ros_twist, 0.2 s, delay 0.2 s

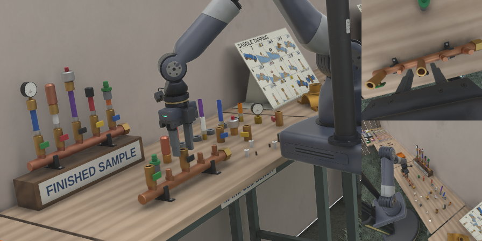R 284 404 105, 0 -1 -100, 25 -97 1, 48. Base. Camera -971 1297 562, 79 -57 -24, -60 -79 -13

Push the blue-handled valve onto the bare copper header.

twist: {linear: {x: 0.123, y: -0.174, z: 0.037}, angular: {x: 0.00, y: 0.02, z: -0.14}}
gripper: {position: 0.048}
cmd_vel: {linear: {x: 0.000, y: 0.000}, angular: {z: 0.00}}
